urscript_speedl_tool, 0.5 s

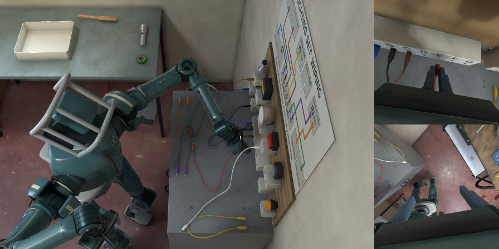R -254 1081 265, 0 100 0, -47 0 -88, 110. L 251 1407 735, 57 82 -3, -3 -1 -100, 11. Base. Camera 2421, -1 85 52, 100 1 0

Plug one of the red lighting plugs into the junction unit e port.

speedl(in_tool([0.000, 0.000, 0.000, 0.00, 0.00, 0.00]), a=5) # right
rq_move(0) # right
speedl(in_tool([0.042, -0.002, 0.029, 0.00, 0.00, 0.00]), a=5) # left
rq_move(255) # left
set_base([-0.001, 0.000, 0.000])
